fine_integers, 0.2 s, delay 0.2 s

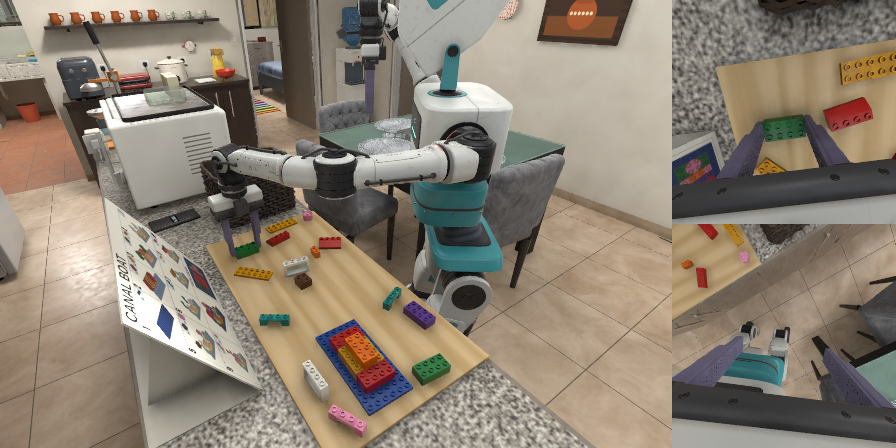R 275 -131 333, 0 0 -100, 0 -100 0, 128. L 611 221 31, 0 0 -100, -79 -61 0, 63. Base. Camera 275 1017 601, 9 -85 -52, -100 -8 -3
27486,-13086,33324,-31404,0,-3,12800,61060,22072,3067,28155,-13924,0,6251,0,0,0

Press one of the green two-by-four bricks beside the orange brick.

27485,-13085,33323,-31405,-1,-3,12800,60545,22577,4967,28194,-13847,1,5260,-26,0,0
